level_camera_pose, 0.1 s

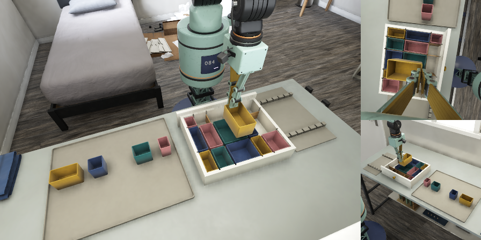R 169 535 560, -1 100 -3, -30 2 95, 2. Camera 713, -4 75 66, 100 5 0
R542634390499600497470502595002

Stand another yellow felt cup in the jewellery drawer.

R557634397501600498471502596000
